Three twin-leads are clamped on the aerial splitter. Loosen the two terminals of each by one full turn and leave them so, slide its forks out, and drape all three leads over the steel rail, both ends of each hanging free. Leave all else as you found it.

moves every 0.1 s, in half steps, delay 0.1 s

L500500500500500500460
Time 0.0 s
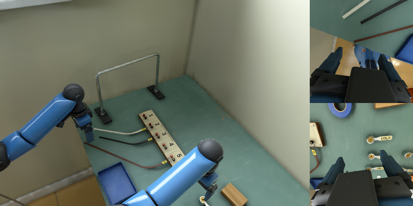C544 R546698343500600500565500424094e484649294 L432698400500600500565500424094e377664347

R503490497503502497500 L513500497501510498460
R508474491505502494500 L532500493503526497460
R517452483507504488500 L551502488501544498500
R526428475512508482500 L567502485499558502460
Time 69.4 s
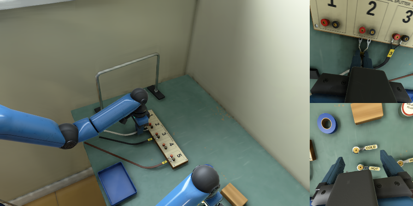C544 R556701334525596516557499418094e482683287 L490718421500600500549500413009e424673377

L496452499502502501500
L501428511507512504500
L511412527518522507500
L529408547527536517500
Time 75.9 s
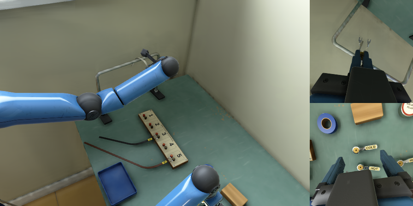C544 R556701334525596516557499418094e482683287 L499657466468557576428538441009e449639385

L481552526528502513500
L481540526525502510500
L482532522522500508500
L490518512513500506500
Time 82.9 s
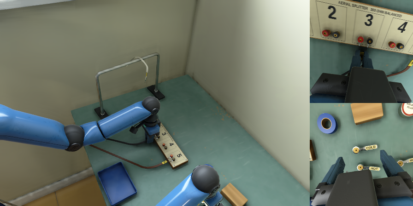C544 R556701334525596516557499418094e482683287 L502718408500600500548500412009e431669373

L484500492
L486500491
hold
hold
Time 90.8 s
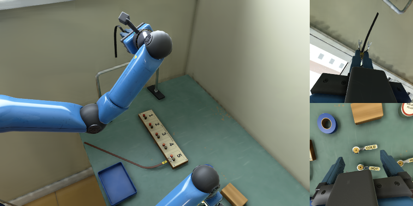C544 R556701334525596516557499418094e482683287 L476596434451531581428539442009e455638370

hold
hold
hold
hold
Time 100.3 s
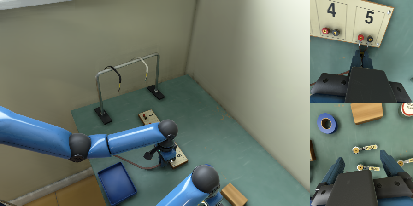C544 R556701334525596516557499418094e482683287 L517718378500600500548500412009e440665360

L486500491
L491500495
hold
hold
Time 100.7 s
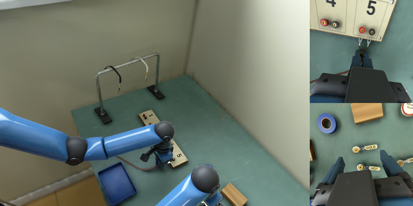C544 R556701334525596516557499418094e482683287 L515718376500600500548500412009e437668359

hold
L497476497
L493450499501500498500
L497428516507508501500
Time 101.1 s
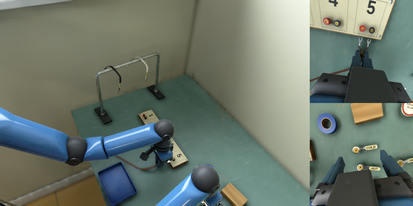C544 R556701334525596516557499418094e482683287 L514714376500600500548500412009e437668359

L502412538515518504500
L512402561523526503500
L516406581530532504500
L517406589533536507500
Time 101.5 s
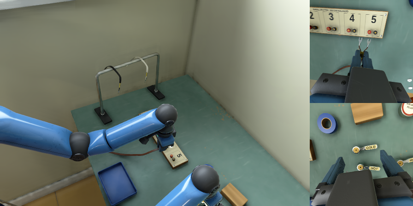C544 R556701334525596516557499418094e482683287 L515695387500599513534513407009e441664361

L516404588534536509500
L508400584534534512500
L502396582531532515500
L498394578532528518500
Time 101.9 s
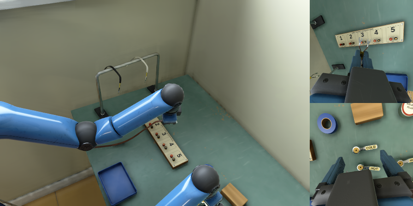C544 R556701334525596516557499418094e482683287 L518676404499594535510535407009e448654364

L493392575532526521500
L485390568529526524500
L481388564525524526500
L475388559526520529500
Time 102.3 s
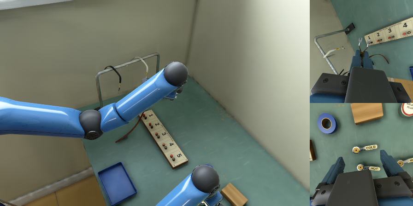C544 R556701334525596516557499418094e482683287 L516649422494581558480556419009e453643368

L469386557524516530500
L465384552522514533500
L460384545519512534500
L454384540518510535500
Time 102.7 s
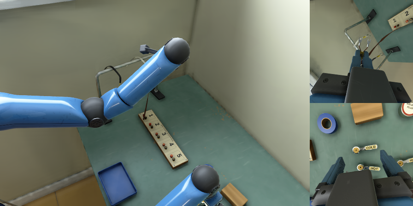C544 R556701334525596516557499418094e482683287 L509623434484568572457561433009e457632372

L451384535515506538500
L449384531511504537500
L447384527508502535500
L451388525507500529500
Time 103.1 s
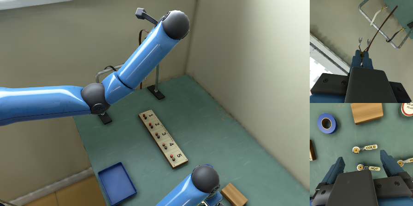C544 R556701334525596516557499418094e482683287 L498597442471554579438552441009e459620375

L460390524504498524500
L467394525501498514500
L473398524501500508500
L474402528
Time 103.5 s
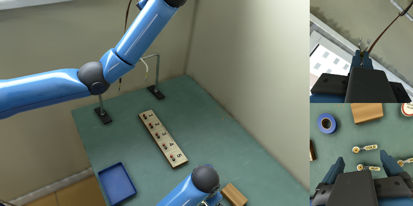C544 R556701334525596516557499418094e482683287 L490573448462548579431543441009e459604379

L475410534
L471434538
L466460545
L467484550
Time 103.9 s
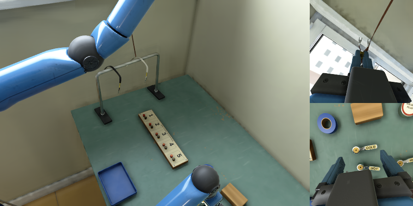C544 R556701334525596516557499418094e482683287 L484557454462547579431542441009e456586383

L465506552
L468532546
L474556535
L482580522
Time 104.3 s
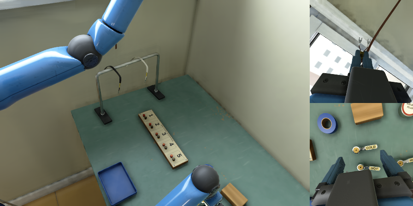C544 R556701334525596516557499418094e482683287 L476560466462547580431543442009e453589391

L491598511
L500606500
L506604489497498497500
L515602479493498496500
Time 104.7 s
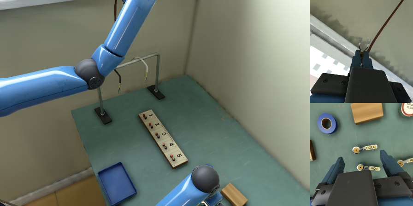C544 R556701334525596516557499418094e482683287 L475582468462547580431543442009e452611393

L521600468493500496500
L525598463493500496500
L527596460490500497500
L529596459488500495500
